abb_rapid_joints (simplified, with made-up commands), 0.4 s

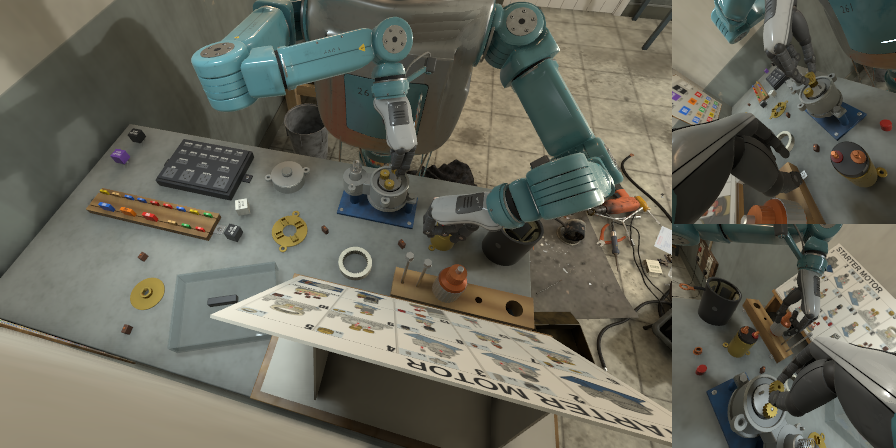R joints 112 5 -81 125 64 -98 94, 384 68 152, 1 0 -100, 92 39 1, 5, tips 15 33 124, 16 62 125, 7 45 63. L joints 74 37 -35 97 94 -99 -40, 513 178 133, 0 1 -100, 2 100 1, 14, tips 15 -26 124, 15 -68 125, 7 -43 74. Torso joints 184. Base. Camera 847 83 668, -49 -16 -85, -26 97 -4
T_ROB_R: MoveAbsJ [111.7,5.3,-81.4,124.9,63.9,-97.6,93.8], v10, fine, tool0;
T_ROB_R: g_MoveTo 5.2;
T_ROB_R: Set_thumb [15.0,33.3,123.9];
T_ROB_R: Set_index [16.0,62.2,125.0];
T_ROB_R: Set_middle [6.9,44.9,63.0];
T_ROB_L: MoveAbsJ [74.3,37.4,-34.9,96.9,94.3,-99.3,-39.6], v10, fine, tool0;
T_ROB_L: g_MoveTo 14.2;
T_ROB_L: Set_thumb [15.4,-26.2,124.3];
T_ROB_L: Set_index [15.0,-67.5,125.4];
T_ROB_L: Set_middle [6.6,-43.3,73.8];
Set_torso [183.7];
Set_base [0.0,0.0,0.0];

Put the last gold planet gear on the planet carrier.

T_ROB_R: MoveAbsJ [110.4,3.9,-83.0,124.9,61.8,-97.7,95.9], v40, fine, tool0;
T_ROB_R: g_MoveTo 0.0;
T_ROB_R: Set_thumb [17.4,44.4,120.8];
T_ROB_R: Set_index [17.2,51.8,121.7];
T_ROB_R: Set_middle [6.9,45.0,63.0];
T_ROB_L: MoveAbsJ [74.3,37.4,-34.9,96.9,94.4,-99.3,-39.6], v10, fine, tool0;
T_ROB_L: g_MoveTo 14.3;
T_ROB_L: Set_thumb [15.5,-26.0,124.3];
T_ROB_L: Set_index [14.8,-67.3,125.4];
T_ROB_L: Set_middle [5.7,-43.5,73.2];
Set_base [0.1,0.0,0.0];
